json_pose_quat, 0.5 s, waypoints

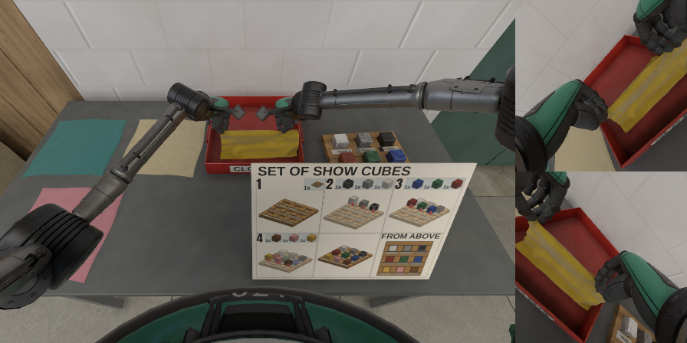R 595 -76 110, 7 -2 -100, 97 25 6, 0, tips 15 42 122, 21 55 124, 4 54 124, -13 52 122, -28 54 109. L 593 104 113, 6 1 -100, -97 24 -6, 0, tips 15 -40 123, 21 -54 125, 4 -53 124, -13 -50 122, -28 -52 109. Base. Head 0 54. Camera 79 0 620, 58 0 -82, 0 -100 0
{"right": {"position": [0.595, -0.076, 0.110], "rotation": [0.033, 0.610, 0.791, 0.012], "gripper": 0.000, "thumb": [0.015, 0.042, 0.122], "index": [0.021, 0.055, 0.124], "middle": [0.004, 0.054, 0.124], "ring": [-0.013, 0.052, 0.122], "little": [-0.028, 0.054, 0.109]}, "left": {"position": [0.593, 0.104, 0.113], "rotation": [0.028, -0.615, 0.788, -0.017], "gripper": 0.000, "thumb": [0.015, -0.040, 0.123], "index": [0.021, -0.054, 0.125], "middle": [0.004, -0.053, 0.124], "ring": [-0.013, -0.050, 0.122], "little": [-0.028, -0.052, 0.109]}, "base": [0.000, 0.000, 0.000], "head": [-0.001, 0.942]}

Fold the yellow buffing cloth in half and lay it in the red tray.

{"right": {"position": [0.546, -0.075, 0.122], "rotation": [0.007, 0.610, 0.792, -0.007], "thumb": [0.015, 0.043, 0.121], "index": [0.021, 0.054, 0.124], "little": [-0.027, 0.054, 0.109]}, "left": {"position": [0.545, 0.105, 0.126], "rotation": [0.025, -0.614, 0.789, -0.015], "thumb": [0.016, -0.045, 0.121], "index": [0.021, -0.051, 0.124]}, "base": [0.000, 0.001, 0.000], "head": [-0.004, 0.940]}
